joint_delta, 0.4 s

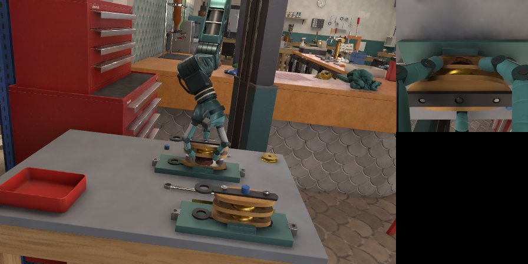R joints -63 32 63 37 -80 112, 253 473 918, -1 -2 -100, 63 -78 1, 65, tips 0 -39 151, 31 18 151, -41 24 152. Torso joints 801. Base. Camera 544 1287 1277, -29 -90 -33, -96 28 10

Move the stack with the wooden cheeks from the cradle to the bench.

R498504590492423559485t499511497i471496490m539480485 B500500500
